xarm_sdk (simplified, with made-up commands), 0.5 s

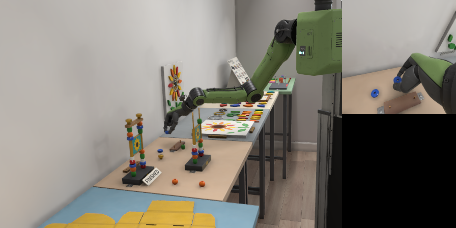R 555 -456 84, 47 11 -88, 24 -97 1, 11, tips 15 28 124, 15 65 126, 7 44 65, -10 42 57. Base. Camera 1132 1143 554, -34 -91 -22, -93 36 -6
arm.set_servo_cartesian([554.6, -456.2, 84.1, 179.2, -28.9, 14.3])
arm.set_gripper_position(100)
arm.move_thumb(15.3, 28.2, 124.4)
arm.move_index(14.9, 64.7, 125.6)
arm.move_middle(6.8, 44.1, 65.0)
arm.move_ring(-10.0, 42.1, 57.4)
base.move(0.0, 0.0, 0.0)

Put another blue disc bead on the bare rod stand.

arm.set_servo_cartesian([539.2, -362.1, 164.7, 178.0, -27.0, 23.6])
arm.set_gripper_position(0)
arm.move_thumb(16.1, 37.0, 122.6)
arm.move_index(16.5, 55.3, 123.1)
arm.move_middle(6.8, 44.8, 64.3)
arm.move_ring(-10.0, 42.7, 57.1)
base.move(0.2, 0.0, 0.0)
